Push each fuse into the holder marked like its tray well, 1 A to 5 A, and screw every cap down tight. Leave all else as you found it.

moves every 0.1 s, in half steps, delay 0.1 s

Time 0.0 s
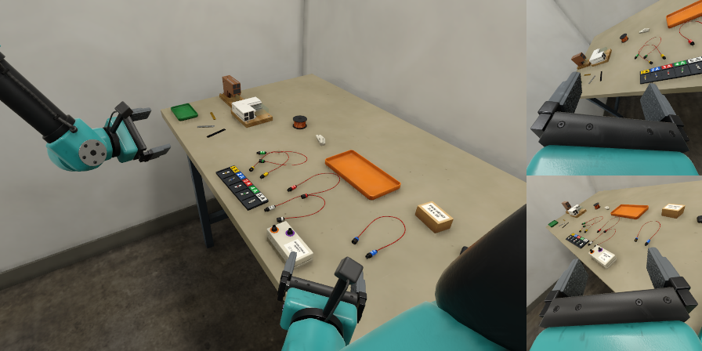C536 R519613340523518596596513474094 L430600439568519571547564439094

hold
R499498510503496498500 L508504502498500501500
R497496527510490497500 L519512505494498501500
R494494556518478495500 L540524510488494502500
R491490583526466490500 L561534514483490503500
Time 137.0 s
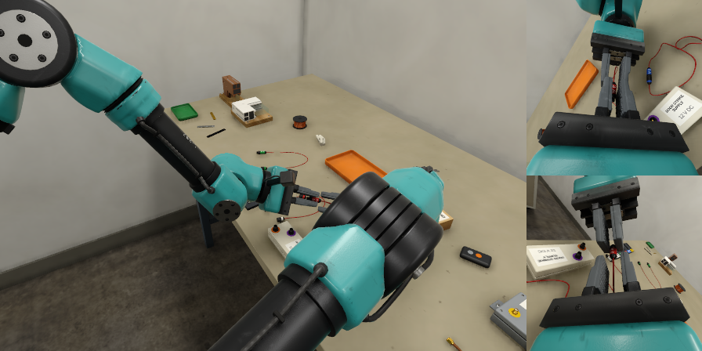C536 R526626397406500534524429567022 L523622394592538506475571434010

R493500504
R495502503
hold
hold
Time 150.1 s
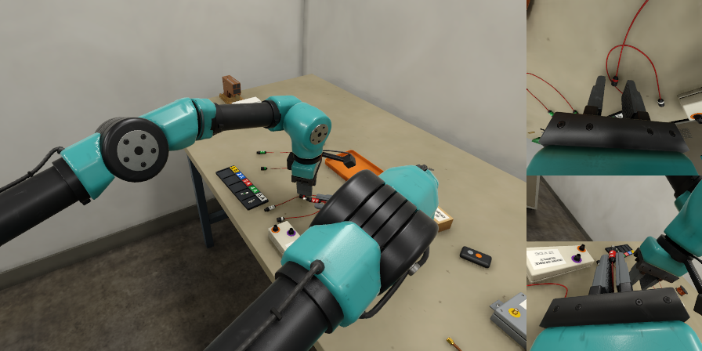C536 R524627398406500533524429567009 L523642426504599510462511408029

hold
hold
hold
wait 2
L500506500500498500492
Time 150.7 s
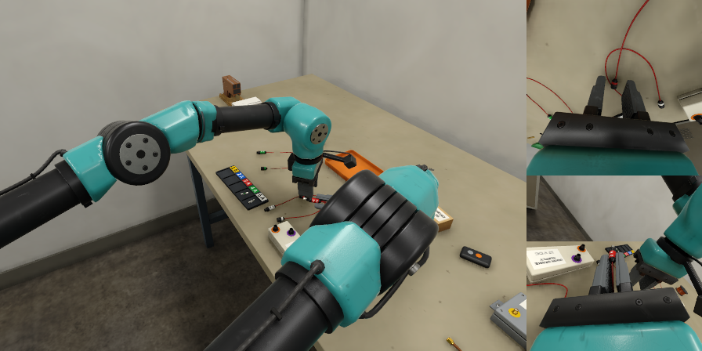C536 R524627398406500533524429567009 L523642427504599510462511408029

L500514500
L499520503
L499524503
L500526500500498500500
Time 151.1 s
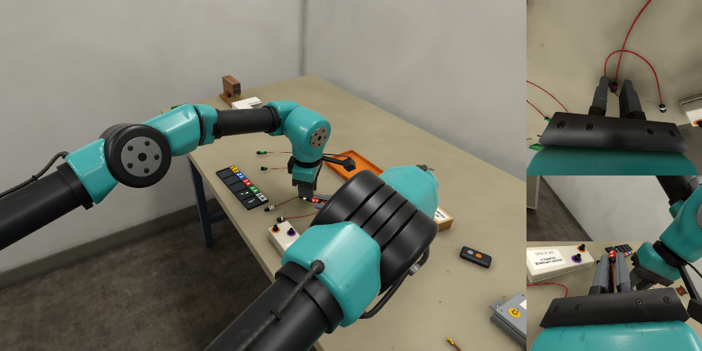C536 R524627398406500533524429567009 L523645427504599510463510408021

L502522499
L502516499
L500510500
hold
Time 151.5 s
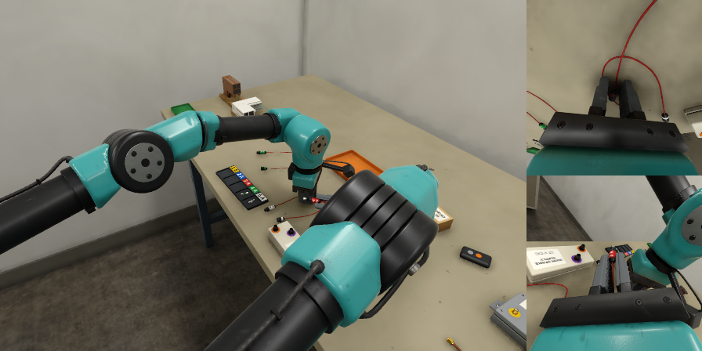C536 R524627398406500533524429567009 L523650427504599510464510407021

hold
L500500500500500500479
hold
hold
hold
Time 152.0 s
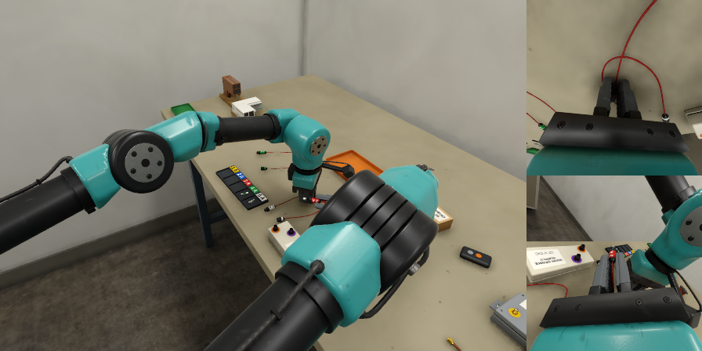C536 R524627398406500533524429567009 L523650427504599510464510407011

L500500500
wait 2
L500492500
L500482500500498500500
L498472497500490500500
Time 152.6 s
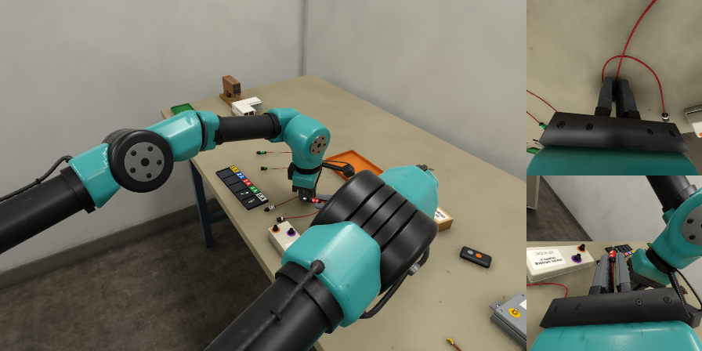C536 R524627398406500533524429567009 L523648427504599510464511407011

L494466494499476498500
L491466489499458498500
L487470484499444498500
L485474481498434497500
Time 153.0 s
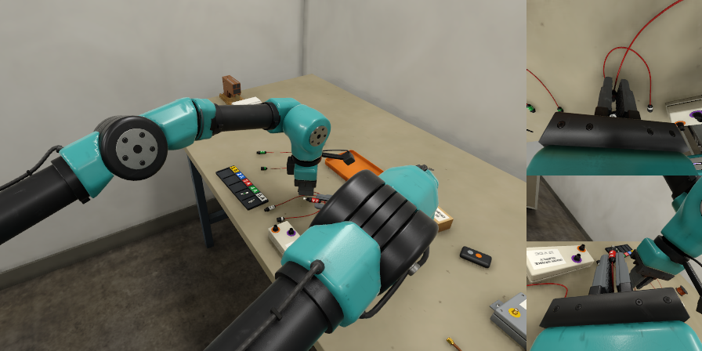C536 R524627398406500533524429567009 L521641424502599510493511401011

L483474482498430497500
L484476479500430496500
L484476479500428496500
L485476481502426495500
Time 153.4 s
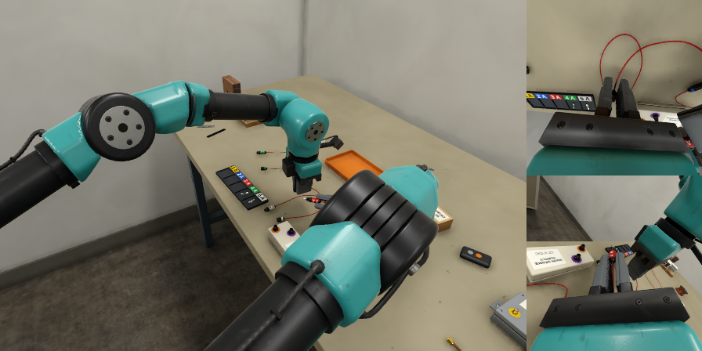C536 R524626398406500533524429567009 L518635420499599511546510412011

L485478481502428495500
L484476479502428492500
L485476481502428492500
L485476481502428492500
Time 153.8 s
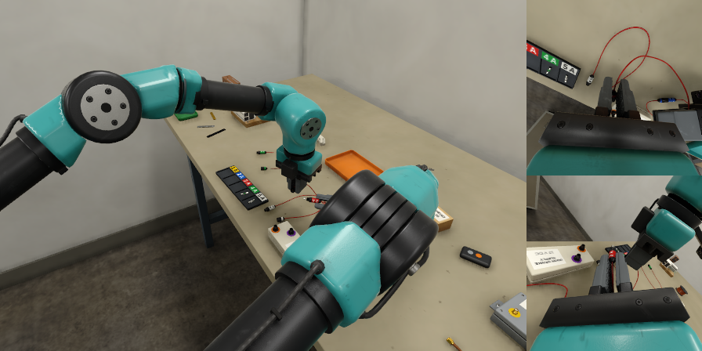C536 R524626398406500533524429567009 L515631416498599512582508444011

L485478481502430492500
L485476481502430492500
R500498500 L485478481504428491500
R500494500506500499500 L485476481504428491500
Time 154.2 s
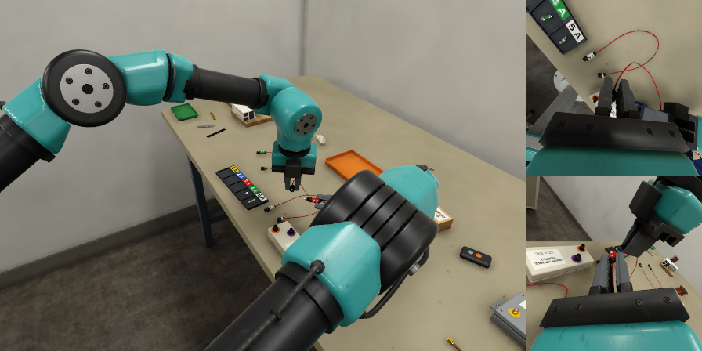C536 R524626398406500533524429567009 L511626412498599514600503495011

R500486500513500495500 L485476481504428491500
R501476502525502491500 L485476481503428489500
R501468502534502488500 L485476481505430488500
R501462502539502488500 L485476481505428488500
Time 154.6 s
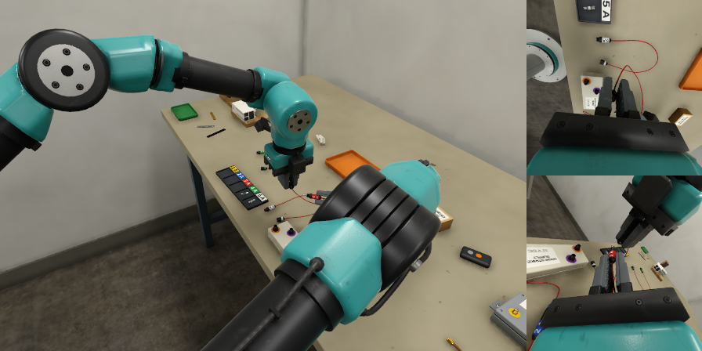C536 R524622398406500534519417553009 L507620407497599516584493553011

R501464502536502487500 L485478481504430486500
R501474502526502490500 L489480481504434486500
R500482500518502495500 L495480482505440488500
R500492500508500498500 L505488484502456492500
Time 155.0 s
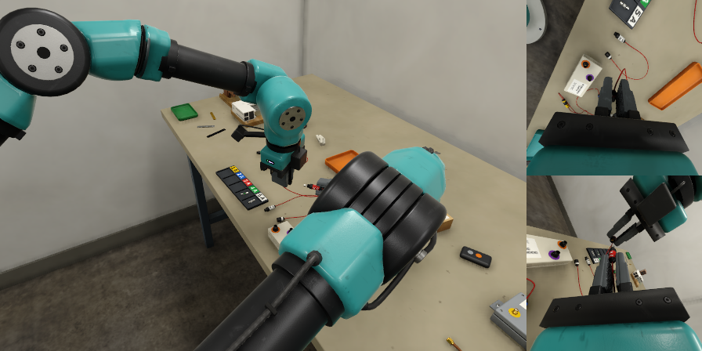C536 R525616398406500535514407535009 L505616404498598519552485584011

L513494486502474495500
L515500489501488497500
L514500492
hold
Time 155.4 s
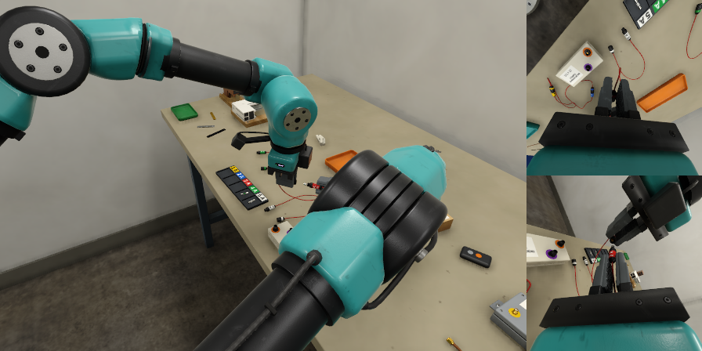C536 R525615398406499535513407533009 L508614401498598520535482592011

hold
hold
hold
R500500500502500499500
hold
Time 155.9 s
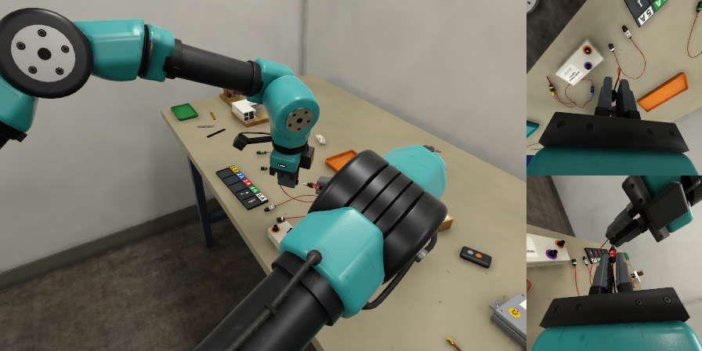C536 R525615398406499535513407533009 L508615401498598520535482592011

hold
hold
L504500500
L508500498499498498500
L511500496
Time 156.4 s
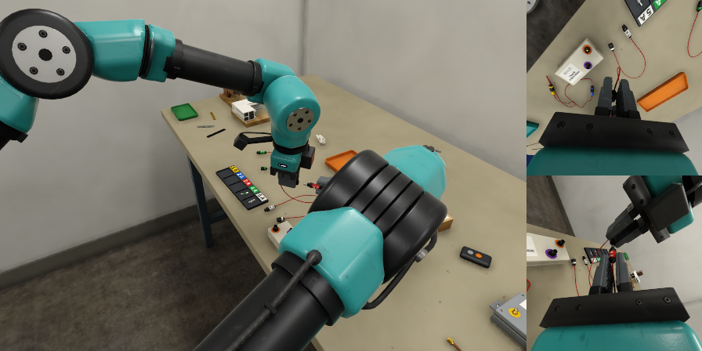C536 R525615398406499535513406533009 L509615401498598519535482592011

L513500495499498498500
L515502494
L513500495
L513500495
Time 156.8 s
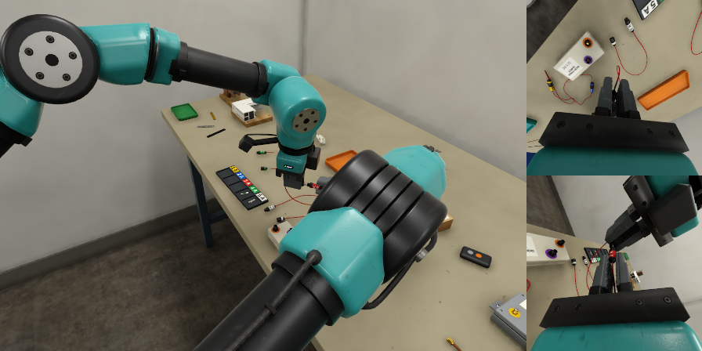C536 R525615398406499535513406533009 L512615399499598519534483592011

L514500497
L511500496
L508500498
hold
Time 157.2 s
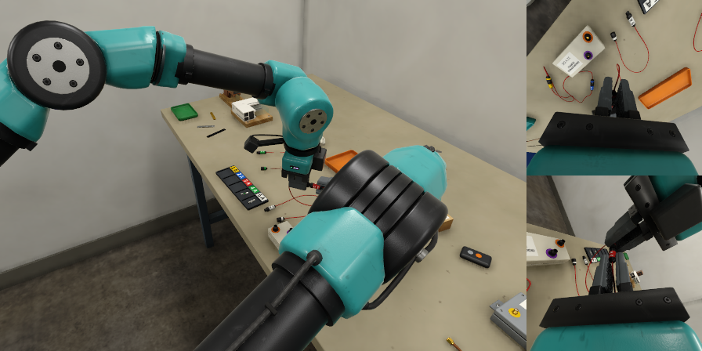C536 R525615398406500535513406533009 L514615398498598519534483593011

L503500498
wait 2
R496504500468500513500
R495506498436500524500
R494508497416500531500
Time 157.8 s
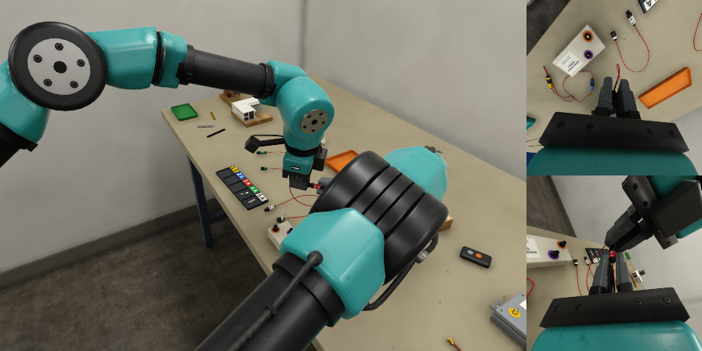C536 R525615398406499535516410541009 L514615398498598519534483593011

R493506495408498536500
R492506493402498538500
R491504491400498538500
R492502490398498539500
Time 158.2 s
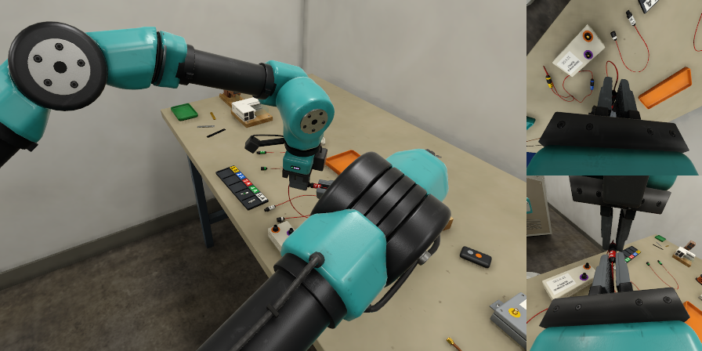C536 R524617396406499535534472590009 L514615398498598519534483593011

R492500490400498538500
R492496490401498537500
R493494492401498537500
R493494492400498538500
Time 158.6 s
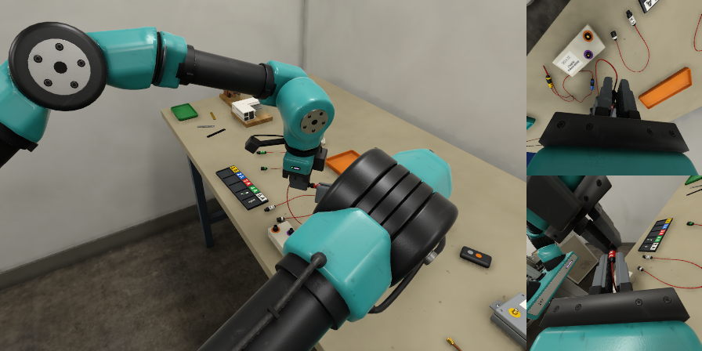C536 R524617394406499535532541586009 L514615398498598519534483593011

R494492494400498538500
R495490496400498538500
R496488497402498538500
R497488499406498536500
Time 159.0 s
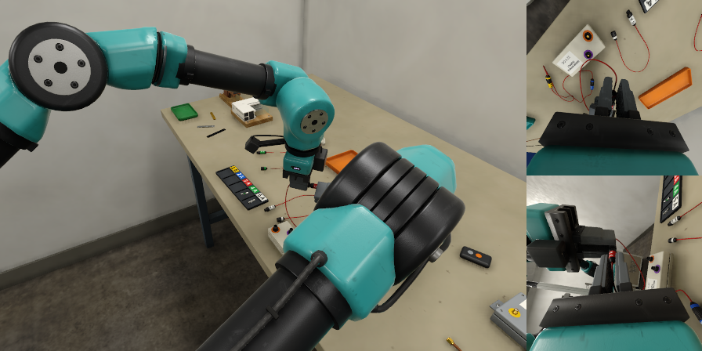C536 R523615392407499536512594532009 L514615398498598519534483593011

R498490501421498530500
R498494501444498522500
R498496501468498513500
hold
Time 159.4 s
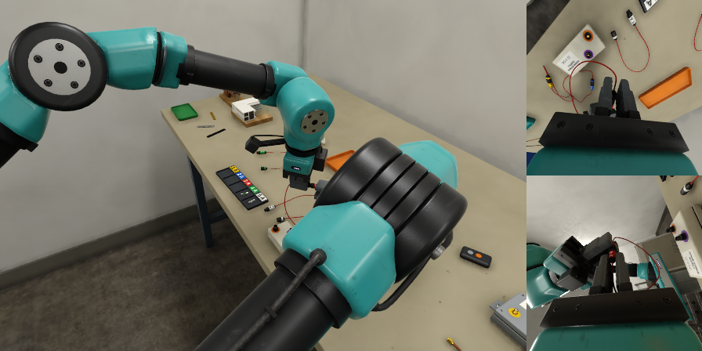C536 R523613392407499536490596475009 L514615398498598519534483593011

R498500501498500501500
hold
hold
R498500501500500500514
